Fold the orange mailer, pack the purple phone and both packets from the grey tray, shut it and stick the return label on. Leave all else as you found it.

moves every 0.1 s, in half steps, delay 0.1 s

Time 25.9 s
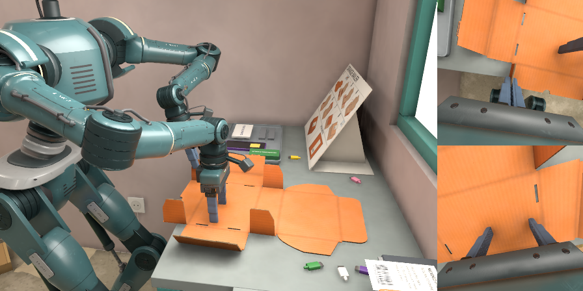C522 R497629456505600499476500403076e455556396 L481619501530595493476500403002e489551575

hold
L500500500498500499500
R496530499
hold
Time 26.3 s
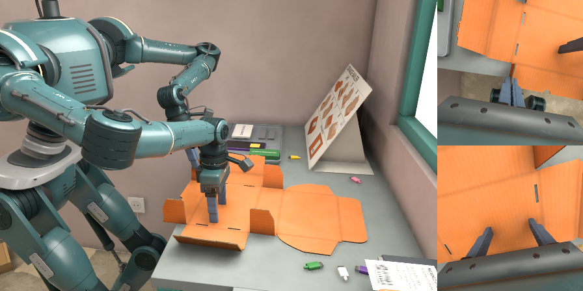C522 R497629456505600498476500403076e455556396 L481619501529595493476500403002e489551575

L501498498500500500504
L502496497
L505494496502498504500
L512490497503498510500e504482498
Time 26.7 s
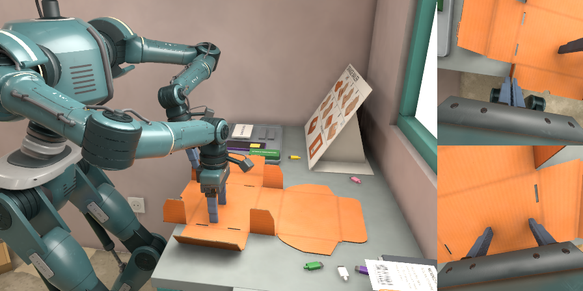C522 R497629456505600498476500403076e455556396 L482619501528596493476500403002e489550575

L519484494502500514500
L529482492502500517500
L536482489504498518500
R494530498 L542484487503498520500
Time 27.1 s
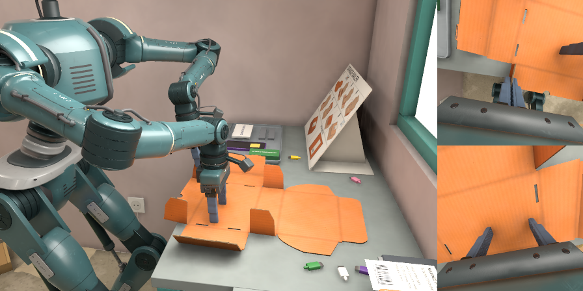C522 R497629456505600498475500403076e455556396 L484617500516599497476501403002e489547575

L548488486503498522500
L553494482503498522500
L554502481502496524504
L554514481504496525500
